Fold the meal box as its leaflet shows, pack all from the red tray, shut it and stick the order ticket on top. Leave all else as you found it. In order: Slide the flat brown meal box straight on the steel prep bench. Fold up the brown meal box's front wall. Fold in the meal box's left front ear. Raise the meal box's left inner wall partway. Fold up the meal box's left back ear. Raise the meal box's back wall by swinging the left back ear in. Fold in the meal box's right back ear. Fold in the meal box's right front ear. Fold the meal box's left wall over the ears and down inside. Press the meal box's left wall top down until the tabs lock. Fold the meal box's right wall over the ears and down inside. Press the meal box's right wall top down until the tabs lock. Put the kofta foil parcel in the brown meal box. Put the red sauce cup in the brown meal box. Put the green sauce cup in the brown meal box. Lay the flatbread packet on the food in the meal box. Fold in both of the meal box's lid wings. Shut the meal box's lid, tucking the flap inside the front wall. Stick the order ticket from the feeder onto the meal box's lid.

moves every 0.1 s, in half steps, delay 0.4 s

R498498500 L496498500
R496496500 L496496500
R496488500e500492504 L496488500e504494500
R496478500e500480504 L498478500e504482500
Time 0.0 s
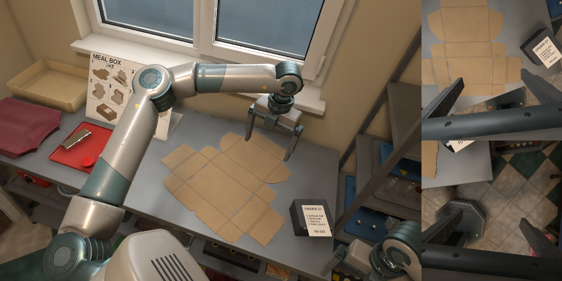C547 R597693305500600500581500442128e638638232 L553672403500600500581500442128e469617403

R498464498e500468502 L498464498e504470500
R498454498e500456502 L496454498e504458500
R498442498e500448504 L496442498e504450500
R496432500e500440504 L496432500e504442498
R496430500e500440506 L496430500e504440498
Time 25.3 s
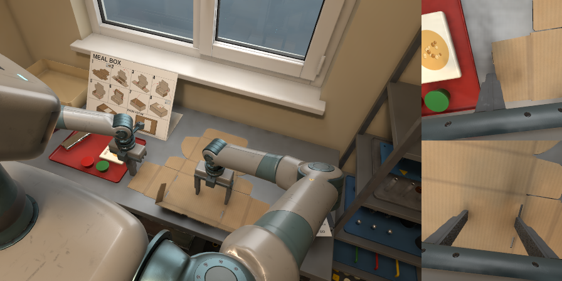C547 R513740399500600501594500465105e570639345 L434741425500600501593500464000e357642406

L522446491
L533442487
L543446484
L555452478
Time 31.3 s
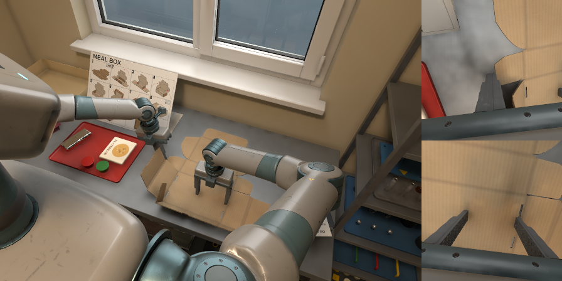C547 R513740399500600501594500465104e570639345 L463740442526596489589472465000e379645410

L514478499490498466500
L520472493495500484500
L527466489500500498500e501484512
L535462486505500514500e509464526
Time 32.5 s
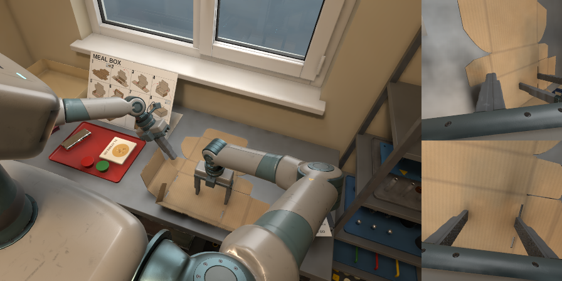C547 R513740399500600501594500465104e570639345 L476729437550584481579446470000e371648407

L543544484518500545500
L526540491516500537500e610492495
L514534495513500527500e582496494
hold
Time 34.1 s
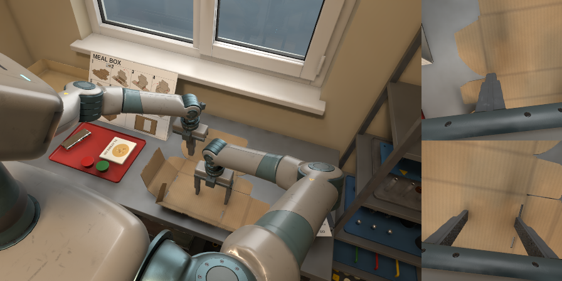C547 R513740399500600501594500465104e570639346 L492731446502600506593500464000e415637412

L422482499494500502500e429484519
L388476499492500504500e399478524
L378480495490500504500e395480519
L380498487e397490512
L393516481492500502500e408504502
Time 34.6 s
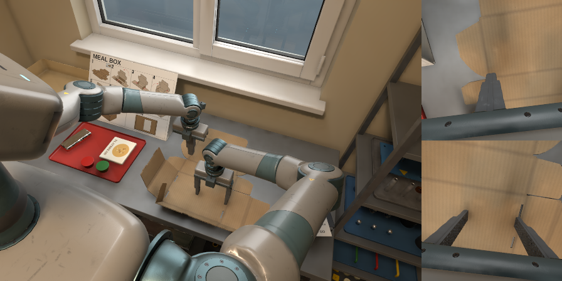C547 R513740399500600501594500465104e570639346 L491731446502600507593501464000e414636412

L415528480
L439536481
L469546487
L490556490
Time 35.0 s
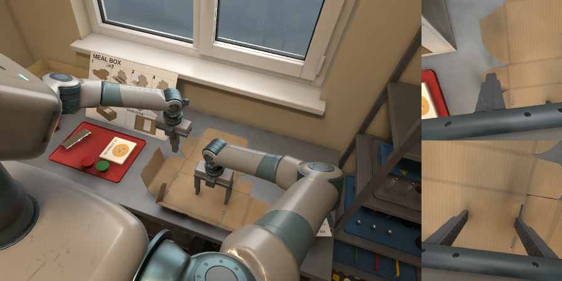C547 R513740399500600501594500465104e570639345 L473728446501600503593500464000e397633416

L500552494
L504536496
L510520494
L516510493
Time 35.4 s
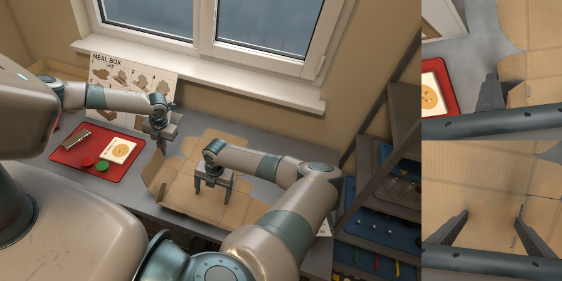C547 R513740399500600501594500465104e570639345 L462733443500600501593500464000e387635415

L516502495
L508500496500500498500
L502496498495500484500
L502494498487500467500
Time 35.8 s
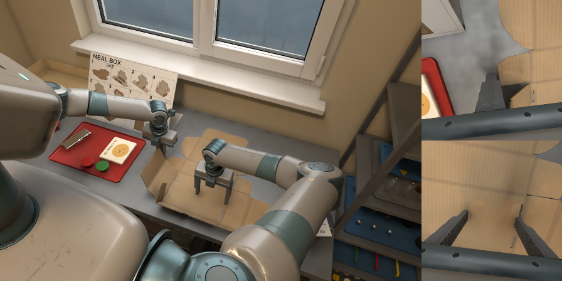C547 R513740399500600501594500465104e570639345 L462740443500600500593500464000e389639413

L502492498480500451500
L504492496476500443500e413530476
L506492496475500437500e415540466
L508490496475500433500e428552459
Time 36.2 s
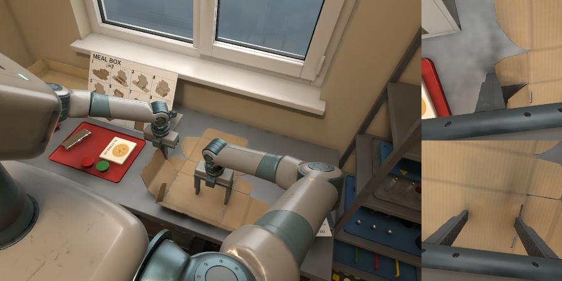C547 R513740399500600501594500465104e570639345 L463741442502600500593498464000e389640413

L510488496477498433500
L512486497479498439500
L516482495484498451500
L520478493490498466500
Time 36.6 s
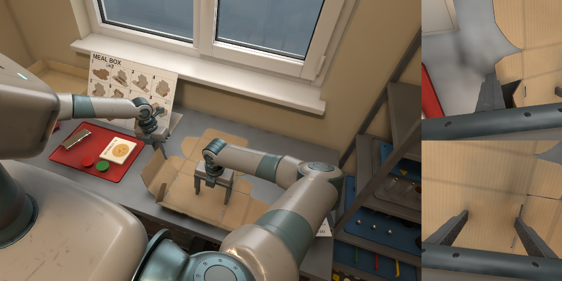C547 R513740399500600501594500465104e570639345 L463740442530595487588468466000e376644410

L526470491497500484500
L535466488500500498500
L543462484505500512500
L553464480509500524500
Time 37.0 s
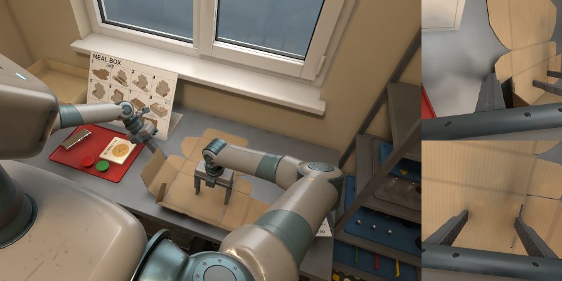C547 R513740399500600501594500465104e570639345 L464738442559577476572436473000e368653403

L563468475513500533500
L571478471514500539500e566442545
L569482473516500537500
L569494473514500535500
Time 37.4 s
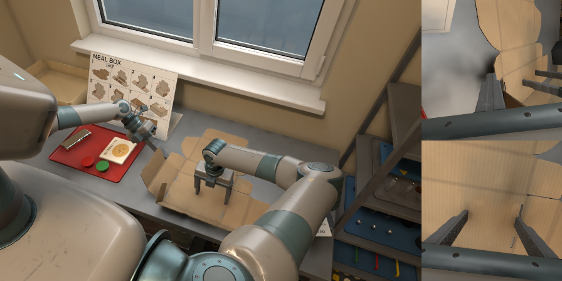C547 R513740399500600501594500465104e570639345 L467733441563574476569433473000e367653403

L569512471516500539500
L567528473516500545500
L557540478518500547500
L545546484518500543500
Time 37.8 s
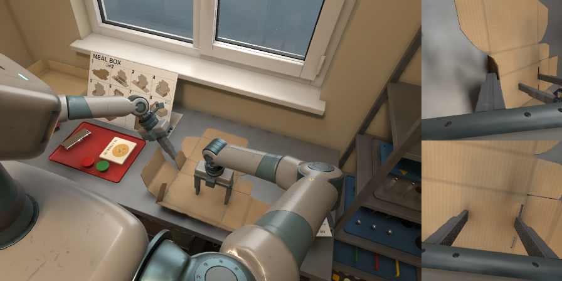C547 R513740399500600501594500465104e570639345 L478729437548586481580448469000e375645409

L528542489514500535500
L516534495513500527500
L506520498507500516500
L502508502506500510500
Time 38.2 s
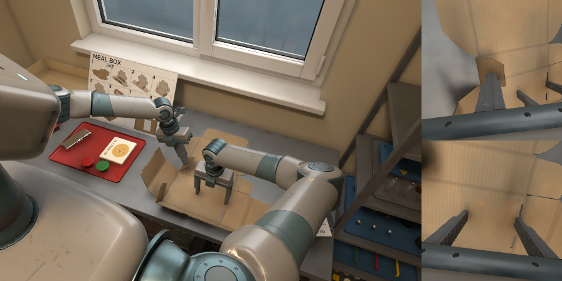C547 R513740399500600501594500465104e570639345 L488732432527596489589470466000e394641413

L501488524508500508500e528484501
L504470550512500509500e534470505
L499460578516498511500e540462508
L494458592518498511500
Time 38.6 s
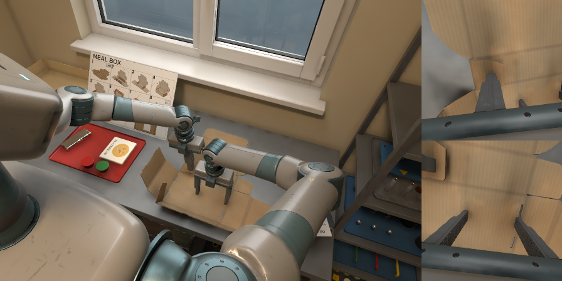C547 R513740399500600501594500465105e570639346 L492738431511599496593488464000e408641411

L495468572
L496480544508500504500
hold
hold
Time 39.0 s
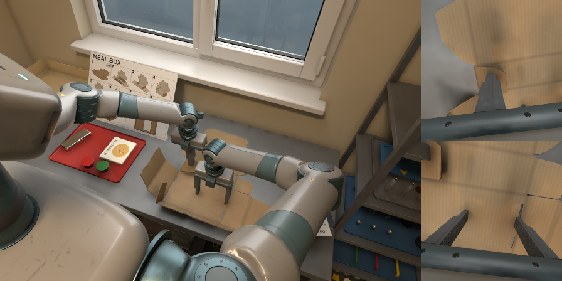C547 R513740399500600501594500465105e570639345 L492735437506600501593495464000e413637412

hold
hold
hold
hold
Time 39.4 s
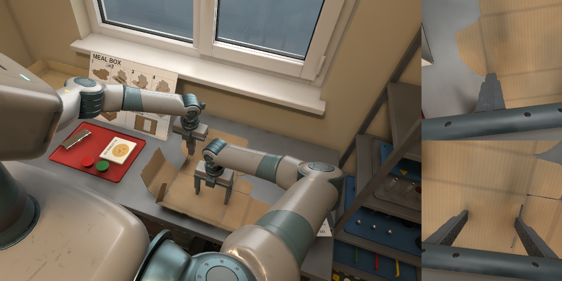C547 R513740399500600501594500465105e570639345 L492731447503600506593500464000e416634412

hold
hold
L478496503500500498500
L460492506502500496500
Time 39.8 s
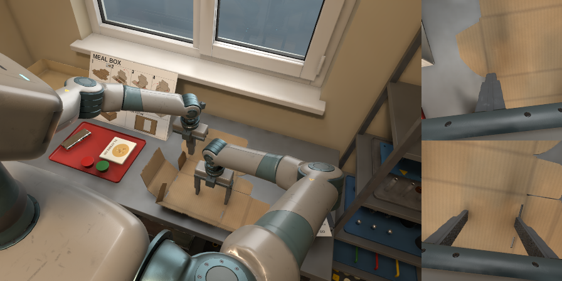C547 R513740399500600501594500465105e570639345 L492731447503600507593500464000e416634412

L454486498
L465478482
L475468467
L480462457
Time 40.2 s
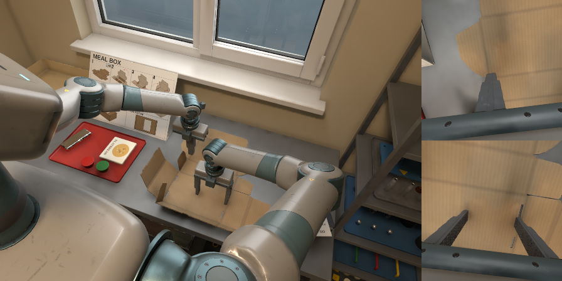C547 R513740399500600501594500465105e570639345 L491731447503600507593500464000e415634413

L478462447
L475464439e462478510
L473472431e464482508
L471480427e466490505
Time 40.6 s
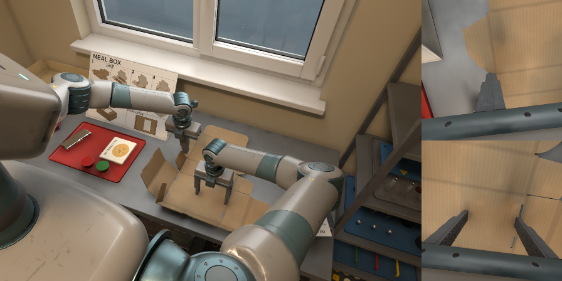C547 R513740399500600501594500465105e570639345 L485728446505600508593498464000e406632415

L473492425498500500500e468496503
L475502427500500500500
L479510431504500498500
L483514435506500498500
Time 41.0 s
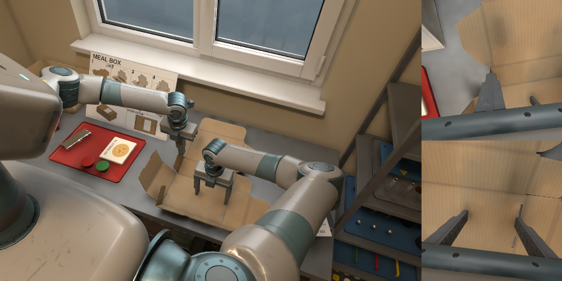C547 R513740399500600500594500466105e570639346 L482722438505599509593498464000e399628417

L488520443
L492522452
L494526464
R500516494 L493532472
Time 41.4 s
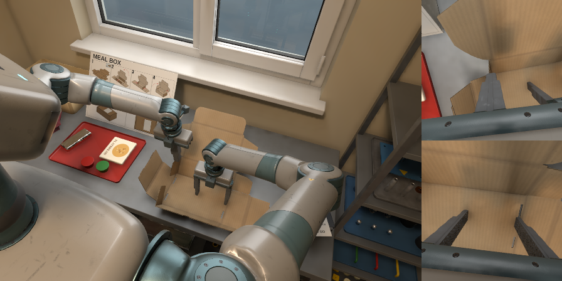C547 R513740399500600501594500466105e570639346 L478720427506599511593498464000e394627417

R497492486500504500500 L495536480
R491466478 L495540488
R491462478500504500500 L496536496
hold
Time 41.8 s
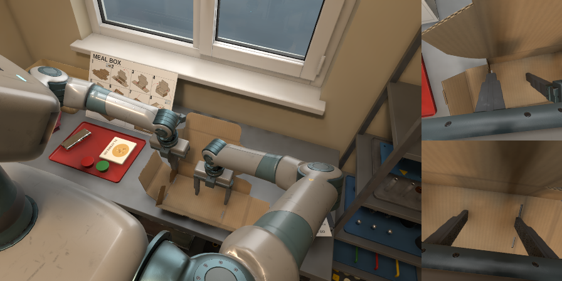C547 R513740399500600501594500466105e570639346 L477722419507599513593499464000e392629417

R498484494
hold
hold
hold
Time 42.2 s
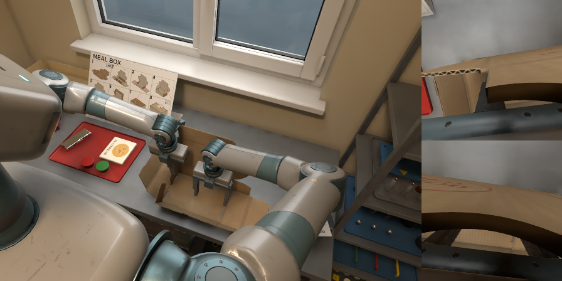C547 R512737397500600501593500464105e571638345 L476724417507599513593499464000e391632416

hold
hold
R500500500
R502502502
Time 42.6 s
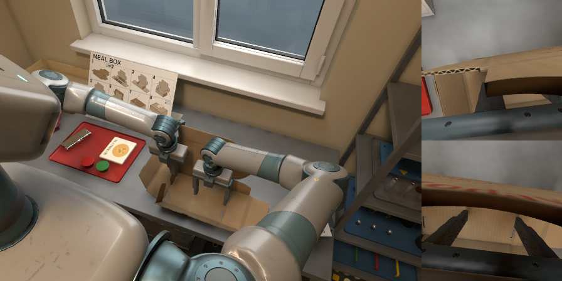C547 R512735396500600501593500464105e572637345 L476725417507599514593499464000e391632416

hold
hold
R500500500
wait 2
R539488486509500518460e562476449
R577476471520500537460e617468385
R616474461526500553460e648470328
R632480458527500563460e637482304
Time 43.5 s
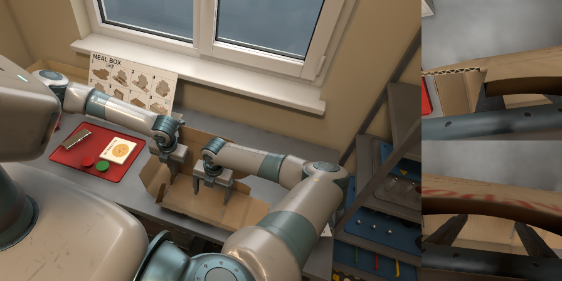C547 R512736396500600501593500464105e572637345 L476725417507599514593499464000e391632416

R638488464527500563460
R635490476527500559471e572516329
R626494498524502551500e534546365
R613496535518502543500e501558432
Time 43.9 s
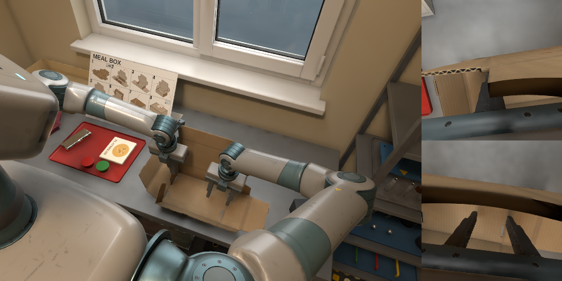C547 R521733393486599508592516464060e585634331 L476725417507599513593498464000e391632416

R597498572511500532500
R579498606507498524500
R545498612503498516500
R500500590
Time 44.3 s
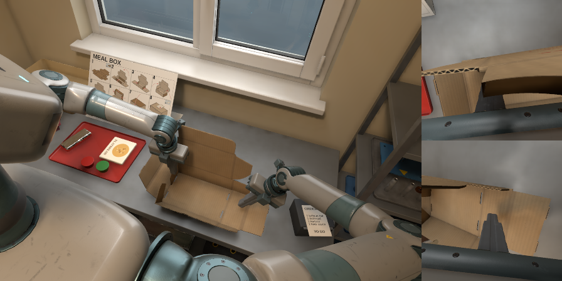C547 R542732388454587520581550469000e599635304 L476725417506599514593499464000e391632416

R459500562
R436500541
R437500519
R453498484502502498500e509496486
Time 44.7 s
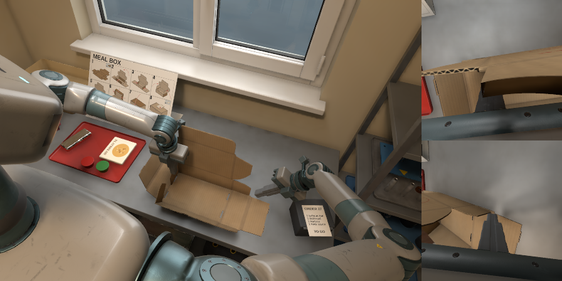C547 R556732402441577524572564472000e594644309 L476725417506599514593499464000e391632416

R468498455506502496500e528490451 L496520498
R473498435510504492500e541482428 L496512494
R463498434513506485500 L494506494
R452498446511508474500 L496502496
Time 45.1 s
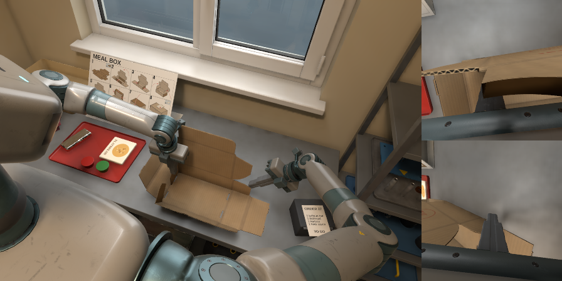C547 R549732410440576524571565472000e589646316 L476725417506599514593499464000e392632416

R440496455509508466500 L496498500
R433492471508508462500 L498498502
R431492483506506460500 L498498502
R432494497504508456500
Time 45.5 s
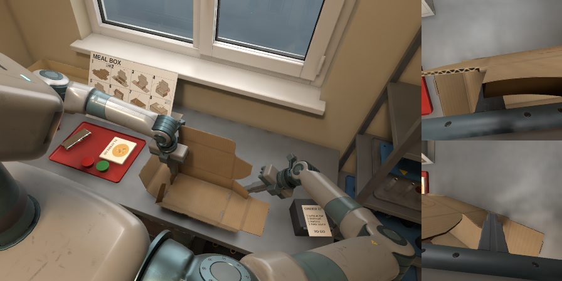C547 R544732402444578528573562473000e594644307 L476724417506599514593499464000e391632416

R433498513504510448500 L498506496
R435500527505512442500 L496512492
R440498545505514442500 L494522490
R449496560502512446500e406530626 L494528490
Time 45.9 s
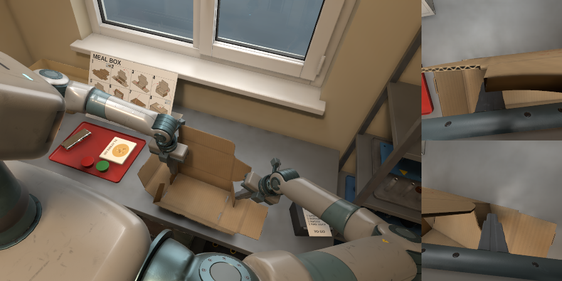C547 R535732396462586533583548472000e597638306 L476724417506599513593499464000e391631416

R463494562500510456500e411516616 L494528490
R479496557495508466500 L494528490
R492496540495504478500
hold
